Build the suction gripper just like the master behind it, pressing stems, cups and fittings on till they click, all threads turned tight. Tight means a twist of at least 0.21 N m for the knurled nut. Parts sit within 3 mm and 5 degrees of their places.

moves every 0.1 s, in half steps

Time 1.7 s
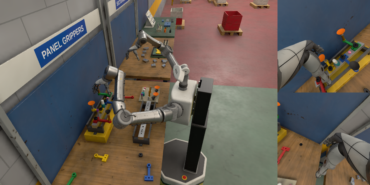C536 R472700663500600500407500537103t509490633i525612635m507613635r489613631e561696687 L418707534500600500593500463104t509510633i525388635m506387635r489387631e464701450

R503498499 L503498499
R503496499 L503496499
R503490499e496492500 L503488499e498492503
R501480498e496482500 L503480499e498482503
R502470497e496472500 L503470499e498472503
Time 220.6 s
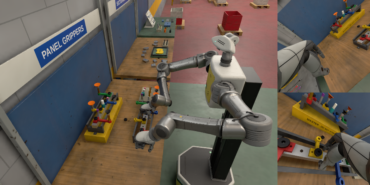C536 R497761515500600500411500545032t513517632i517584637m506547578r489543570e541693589 L495705399500600500593500462026t514479634i516420636m507453580r489456571e602638367

R489494475497430501500t499491501i500500499e496466530
R497494489499426502500t500498500i500497499
R502494492497446501500t500497500i502497500
R504494486497472501500t500502500i502494500
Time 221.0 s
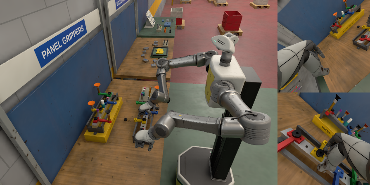C536 R495761515500600500400500503040t512509634i514583636m507547580r489544571e541688597 L495705401500600500593500462026t514479634i516420636m507453580r489456571e602638367

Rt501504500i502493500
Rt501504500i502492500
Rt501504500i502492500
Rt501504500i502491499
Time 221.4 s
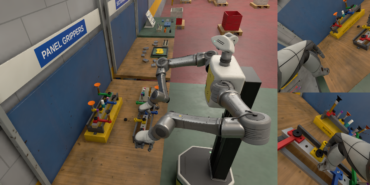C536 R495761515500600501400500502035t512512634i514581637m507547580r489544571e541687598 L495705400500600500593500462026t514479634i516420636m507453580r489456571e602638367

Ri502490499
Rt501504500i502489499
Rt501504500i502490499
Rt501504500i502489499
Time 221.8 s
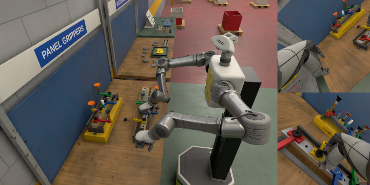C536 R495761515499600501400499502030t513517634i515580637m507547580r489544571e541687598 L495705400500600500593500462026t514479634i516420636m507453580r489456571e602638367

Rt501504500i502489499
Rt501503500
Rt500503501i502488499
Rt500503501i502487499
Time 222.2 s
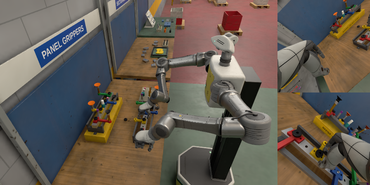C536 R495761515499600501400499502026t514521634i515580637m507547580r489544571e541687598 L495705400500600500593500462026t514479634i516420636m507453580r489456571e602638367

Rt500504501
Rt501505500i503485499
Rt501506500i503484499
Rt501506499i503483498
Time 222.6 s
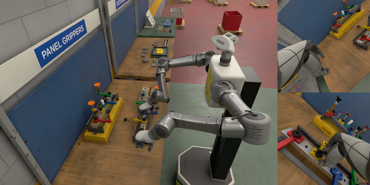C536 R495761515499600501400499502020t515526635i515578638m507547580r489544571e541687598 L495705400500600500593500462026t514479634i516420636m507453580r489456571e602638367

Rt501505500i503481498
Rt501504500i503481498
Rt500503500i503481497
Rt501504500i503483497
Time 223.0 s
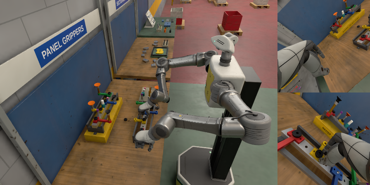C536 R495761515499600501400499502012t515531634i515572639m507547580r489544571e541687598 L495705400500600500593500462026t514479634i516420636m507453580r489456571e602638367

Rt501508498i504477494m500500499r500500499
Rt505525491i508462485m500500497r500500497
Rt509541479i512448469m500500496
Rt511548472i514445460r500500497
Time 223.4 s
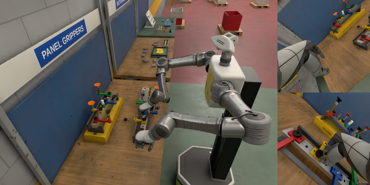C536 R495761515499600501400499501003t516535634i517562637m507547578r489544569e541687598 L495705400500600500593500462026t514479634i516420636m507453580r489456571e602638367

Rt510546472i513447461m500500497r500500497
Rt509543474m500500497r500500497
Ri512449462m500500497r500500497
Rm500500497r500501497
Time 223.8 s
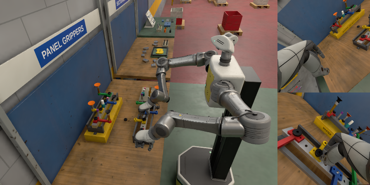C536 R495761516499600501400499499000t517540632i517560636m507547574r489544565e541687599 L495705401500600500593500462026t514479634i516420636m507453580r489456571e602638367

Ri513448462m500500497r500501497
R507496472497500498500t506542474i513447462m500500497r500501497
R507496472497512498500t506542474m500500497
R507496472497526498500t506542474m500500497r500501498
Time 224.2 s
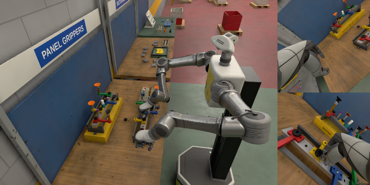C536 R495761516499600500400499502000t517540632i517560636m507547570r489545562e541688598 L495705401500600500593500462026t514479634i516420636m507453580r489456571e602638367

R505496471497536498500t506541474m500501498
R504496470497538498500t506541474m500501498r500501499e491510451
R504496470497540498500t506542474e492512447
R501498494502486501500t506542474e503500511
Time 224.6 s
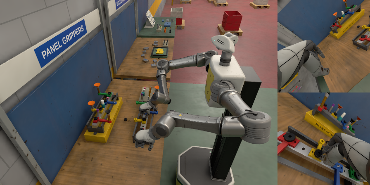C536 R495761516498600499404499527000t517540632i519560637m507548568r489546560e541690593 L495705401500600500593500462026t514479634i516420636m507453580r489456571e602639367

R500500493503472499500t506542474i511446460
Rt506540475
Rt504531480i512449462
Rt504531480
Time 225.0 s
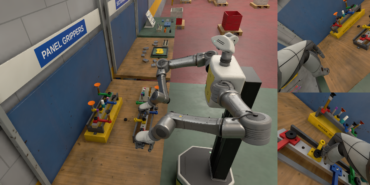C536 R494761517498600501401498515000t519551628i518557636m507548568r489546560e541690597 L495705400500600500593500462026t514479634i516420636m507453580r489456571e602638367

R503498499500500500500t507530480i512449463 B500500500
Rt507530479i512450463
Rt507529479i512450463
Ri512451463
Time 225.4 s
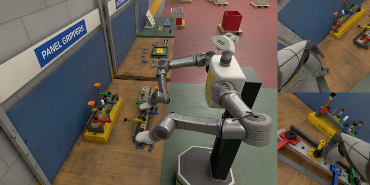C536 R494761517498600501401498515000t519551628i518557636m507548567r489546560e541689597 L495705399500600500593500463026t514479634i516420636m507453580r489456571e602638367

R502498504t506528478i512452464
hold
Rt506527478i512454466
Ri512455466
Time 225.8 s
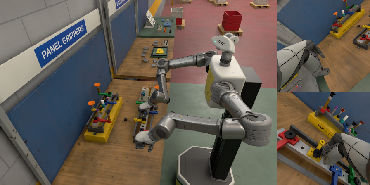C536 R494761517498600501401498515000t519550627i518556635m507548568r489546560e542689598 L495705399500600500593500462026t514479634i516420636m507453580r489456571e602638367

Rt506526478i512455465
R503498502i512456466
Rt506525479i512457467
Rt506525480i511461470
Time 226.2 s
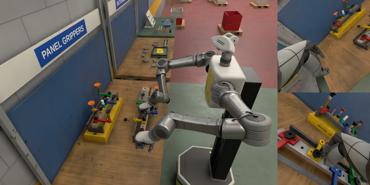C536 R494761517498600501401498515000t519548625i518553634m507548568r489546560e542689598 L495705399500600500593500462026t514479634i516420636m507453580r489456571e602638367

Rt506526480i511461470
Rt506527481
Ri510463472
Rt506525485i509468478m500500501r500500501
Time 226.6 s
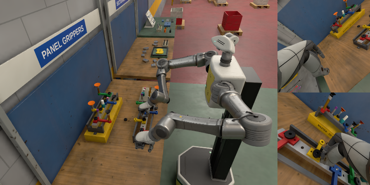C536 R494761517499600501401498515000t518543625i519551632m507548568r489546560e542689598 L495705399500600500593500462026t514479634i516420636m507453580r489456571e602638367

Rt502507496i503492496m500501504r500499504
Rt497484503i498525506m500499509r500500507
Rt495474505i496537507m500500508r500498509
Rt495474505i496535505m500500506r500498507
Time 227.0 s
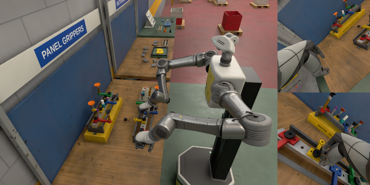C536 R494761517499600501401498515012t516531628i519571638m507548575r489545567e542690598 L495705399500600500593500462026t514479634i516420636m507453580r489456571e602638367

Rt497486503i497515500m500499505
Rt499497501i499501498
Rt500501501i499500498
Rt500501502i500500498
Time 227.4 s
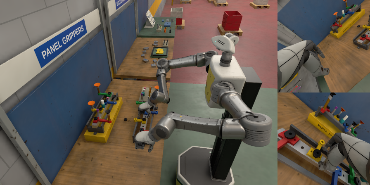C536 R494761517499600501401498515030t514518631i516583638m507547580r489543571e542690598 L495705399500600500593500462026t514479634i516420636m507453580r489456571e602638367

Rt500501502
Ri500499499
Rt500502501
hold
Ri499499499
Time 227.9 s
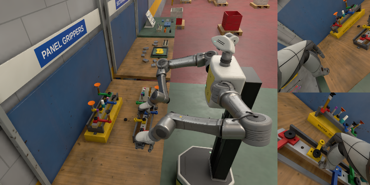C536 R494761517499600501401498515028t514520634i517582637m507547580r489543571e542690598 L495705399500600500593500462026t514479634i516420636m507453580r489456571e602638367

hold
hold
R507478492t500502500i500499500
R505460487498502499500t501504500i501493499m500500499
R491458495498500499500t500499500i500499500m500501500
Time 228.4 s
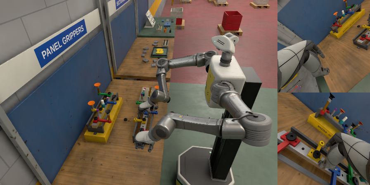C536 R495757516499600501401499515025t514522634i516579636m507547580r489543571e541688597 L495705399500600500593500462026t514479634i516420636m507453580r489456571e602638367

R472472512t500501500i500497500m500501500
R448494530500496500500i500503500m500500501e500484512
R428516541498494499500t500501500i500501500e502492513
R415534548498490499500
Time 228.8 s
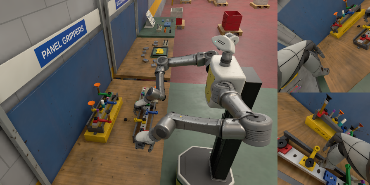C536 R484756520500600500401500513024t514522634i516579635m507547580r489543571e541685599 L495705399500600500593500462026t514479634i516420636m507453580r489456571e602638367

R409544549497488501500
R409554549499488502500
R415558548499490502500e500528479
R429556540499492502500
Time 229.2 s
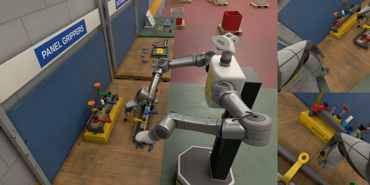C536 R465767530501600500400501505025t514522634i516580636m507547581r489543571e542689599 L495705399500600500593500462026t514479634i516420636m507453580r489456571e602638367

R443550534499494502500
R462544522499496502500
R477534517
R492520507
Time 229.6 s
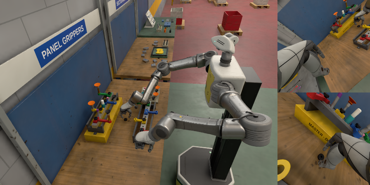C536 R456776535501600499400501502025t514522634i516580636m507547581r489543571e542695594 L495705399500600500593500462026t514479634i516420636m507453580r489456571e602638367

R500506504
hold
hold
R498496511
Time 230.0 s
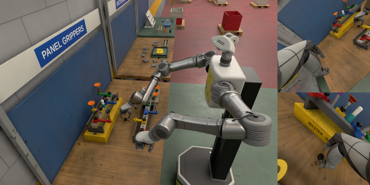C536 R455777535500600499400500502025t514522634i516580636m507547581r489543571e542696594 L495705399500600500593500462026t514479634i516420636m507453580r489456571e602638367

R494496518501498503500
R496496514
hold
R503498502
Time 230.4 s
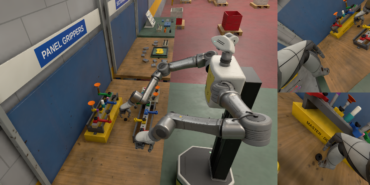C536 R454777537499600500400499501025t514522634i516580636m507547581r489543571e543695595 L495705399500600500593500462026t514479634i516420636m507453580r489456571e602638367

hold
R503500502
R503514502501500498500
R502528504
R502532504
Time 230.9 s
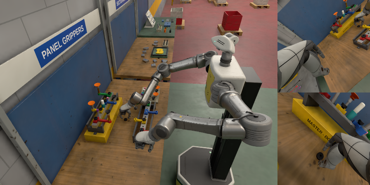C536 R454781538500600500400500501025t514522634i516580636m507547581r489543571e543697593 L495705399500600500593500462026t514479634i516420636m507453580r489456571e602638367

R503528502e502516480
R504516500
hold
hold
Ri500498500
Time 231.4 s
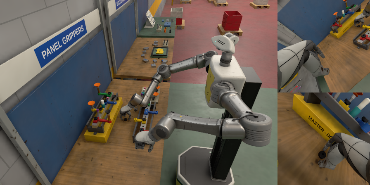C536 R454784537500600500400500501025t514522634i516580636m507547581r489543571e543699592 L495705399500600500593500462026t514479634i516420636m507453580r489456571e602638367

Rt501504501i500494500
hold
Ri500494500
Rt501505500i500494500
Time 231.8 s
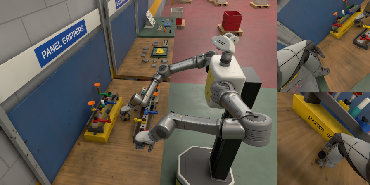C536 R454784537500600500400500501018t514526635i517574636m507547580r489543571e543699592 L495705399500600500593500462026t514479634i516420636m507453580r489456571e602638367

Rt501505500i500494500
Rt501506500i500494500
Rt500503499i500496499
Rt501509498i502490497m500500498r500500498
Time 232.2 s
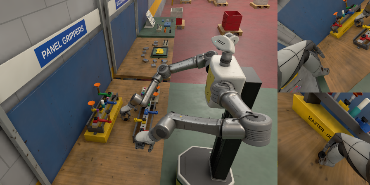C536 R454784537500600500400500501014t515529635i516570636m507547580r489543571e543699592 L495705399500600500593500462026t514479634i516420636m507453580r489456571e602638367

Rt501516495i502484494m500500496r500500497
R502498501t502519494i503482494r500500497
Rt501519495m500500496r500500497
Rt502519495m500500497r500500497
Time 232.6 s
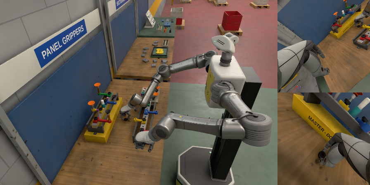C536 R454784537500600500400500501012t515529634i517569635m507547576r489543568e543699591 L495705399500600500593500462026t514479634i516420636m507453580r489456571e602638367

Rt501518495m500500497r500500497
Rt502518495m500500497r500501497
R503494502t502518495m500500497r500501497
R503474502t502518495m500500497r500501497
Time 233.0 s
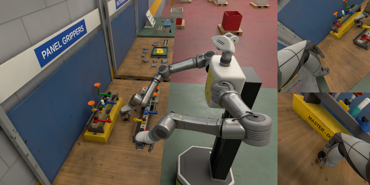C536 R454784537500600500400500501012t515529634i517569635m507547572r489544564e543699592 L495705399500600500593500462026t514479634i516420636m507453580r489456571e602638367

R503450502500494500500t502518495m500500497r500501497
R502428501500474500500t502518495m500500497
R503416499500450500500t502518495m500501498r500501499e488426537
R502408497500432500500t502519495m500501498r500501499e485406530
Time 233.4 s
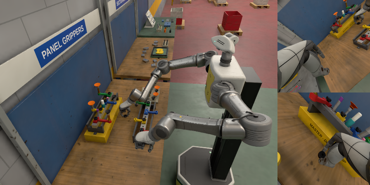C536 R454771537500600501401500483012t515529634i517569635m507547569r489545561e542689598 L495705399500600500593500462026t514479634i516420636m507453580r489456571e602638367

R503410495500422500500t502519495m500501499
R507420492498424499500t502518495
R513432494498430499500t502518495
R524446495500436500500t502518495
